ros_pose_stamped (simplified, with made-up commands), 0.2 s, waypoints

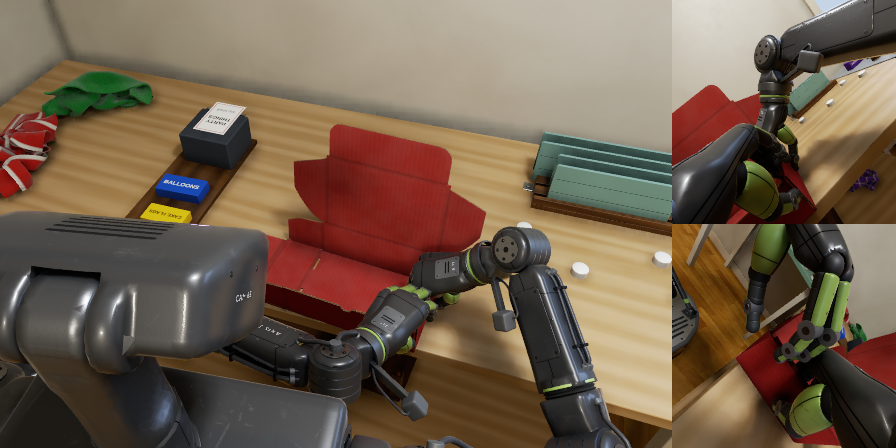R 465 -206 830, 22 7 -97, -8 100 5, 2, tips 17 39 121, 20 58 125, 5 54 125, -12 51 121, -28 53 110. L 383 -195 876, 47 -22 -85, -76 38 -52, 36, tips 15 -22 124, 21 -71 125, 4 -75 126, -12 -73 122, -28 -74 109. Base. Camera -136 -185 1618, 69 16 -71, 20 -98 -2
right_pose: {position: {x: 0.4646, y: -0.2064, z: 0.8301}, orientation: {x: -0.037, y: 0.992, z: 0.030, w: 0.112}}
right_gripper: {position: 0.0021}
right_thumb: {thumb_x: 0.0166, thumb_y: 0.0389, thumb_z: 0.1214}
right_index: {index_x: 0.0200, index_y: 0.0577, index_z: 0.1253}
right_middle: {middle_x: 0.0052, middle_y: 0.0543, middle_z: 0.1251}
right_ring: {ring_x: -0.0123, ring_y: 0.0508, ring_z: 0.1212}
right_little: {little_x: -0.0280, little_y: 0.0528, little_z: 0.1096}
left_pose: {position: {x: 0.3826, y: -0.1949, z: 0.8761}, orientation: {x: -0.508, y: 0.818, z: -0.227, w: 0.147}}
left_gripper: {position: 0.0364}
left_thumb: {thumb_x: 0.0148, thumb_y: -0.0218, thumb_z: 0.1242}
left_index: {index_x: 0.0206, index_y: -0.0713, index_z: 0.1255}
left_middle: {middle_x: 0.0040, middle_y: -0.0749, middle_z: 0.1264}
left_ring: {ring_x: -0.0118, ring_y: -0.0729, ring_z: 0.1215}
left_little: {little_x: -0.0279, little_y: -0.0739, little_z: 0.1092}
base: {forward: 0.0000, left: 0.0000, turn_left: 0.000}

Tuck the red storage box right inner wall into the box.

right_pose: {position: {x: 0.4628, y: -0.2077, z: 0.8214}, orientation: {x: -0.038, y: 0.993, z: 0.029, w: 0.104}}
right_gripper: {position: 0.0000}
right_thumb: {thumb_x: 0.0214, thumb_y: 0.0738, thumb_z: 0.1014}
right_index: {index_x: 0.0196, index_y: 0.0327, index_z: 0.1133}
right_middle: {middle_x: 0.0051, middle_y: 0.0421, middle_z: 0.1190}
right_ring: {ring_x: -0.0116, ring_y: 0.0470, ring_z: 0.1192}
right_little: {little_x: -0.0275, little_y: 0.0533, little_z: 0.1096}
left_pose: {position: {x: 0.3847, y: -0.1936, z: 0.8750}, orientation: {x: -0.512, y: 0.824, z: -0.205, w: 0.129}}
left_gripper: {position: 0.0199}
left_thumb: {thumb_x: 0.0149, thumb_y: -0.0227, thumb_z: 0.1245}
left_middle: {middle_x: 0.0048, middle_y: -0.0607, middle_z: 0.1257}
left_ring: {ring_x: -0.0127, ring_y: -0.0732, ring_z: 0.1215}
left_little: {little_x: -0.0278, little_y: -0.0746, little_z: 0.1094}
base: {forward: 0.0001, left: 0.0000, turn_left: 0.000}
